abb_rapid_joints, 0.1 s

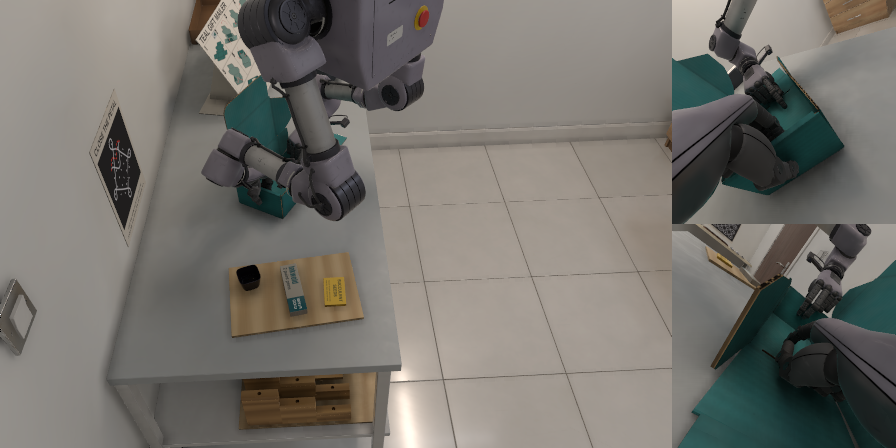R joints -6 -5 81 54 -92 -108, 263 -48 -14, -9 40 -91, -18 89 41, 0, tips 33 78 95, 26 110 121, 5 40 64, -11 38 59, -27 37 54. L joints -29 1 119 42 -80 -82, 224 154 51, 5 -8 -100, -19 98 -9, 11, tips 16 -31 124, 21 -57 124, 5 -57 124, -12 -44 56, -27 -39 51. Torso joints 703. Base. Camera -653 885 1110, 45 -53 -72, -77 -64 -2
T_ROB_R: MoveAbsJ [-5.7,-5.2,80.6,54.3,-92.0,-108.1], vmax, fine, tool0;
T_ROB_R: g_MoveTo 0.0;
T_ROB_R: Set_thumb [32.6,77.6,94.8];
T_ROB_R: Set_index [26.4,109.6,121.4];
T_ROB_R: Set_middle [5.0,40.5,63.9];
T_ROB_R: Set_ring [-11.2,37.5,58.7];
T_ROB_R: Set_little [-26.9,36.5,54.4];
T_ROB_L: MoveAbsJ [-29.0,1.3,118.7,42.3,-80.3,-82.4], vmax, fine, tool0;
T_ROB_L: g_MoveTo 10.8;
T_ROB_L: Set_thumb [15.8,-31.2,124.0];
T_ROB_L: Set_index [21.4,-57.1,124.3];
T_ROB_L: Set_middle [5.0,-57.0,123.8];
T_ROB_L: Set_ring [-11.9,-44.3,56.4];
T_ROB_L: Set_little [-27.5,-39.0,51.3];
Set_torso [703.2];
Set_base [0.0,0.0,0.0];

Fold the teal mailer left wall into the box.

T_ROB_R: MoveAbsJ [-5.9,-5.3,80.8,54.1,-91.9,-108.2], vmax, fine, tool0;
T_ROB_R: Set_thumb [32.8,76.0,96.6];
T_ROB_R: Set_index [26.5,109.2,122.2];
T_ROB_R: Set_middle [5.0,40.5,63.8];
T_ROB_R: Set_ring [-11.0,37.5,58.9];
T_ROB_R: Set_little [-26.7,36.6,54.3];
T_ROB_L: MoveAbsJ [-28.0,2.4,114.8,44.3,-79.0,-82.7], vmax, fine, tool0;
T_ROB_L: g_MoveTo 11.0;
T_ROB_L: Set_thumb [15.7,-31.5,124.1];
T_ROB_L: Set_index [21.1,-56.6,124.3];
T_ROB_L: Set_ring [-11.9,-45.3,59.1];
T_ROB_L: Set_little [-27.6,-38.4,51.2];
Set_torso [701.9];
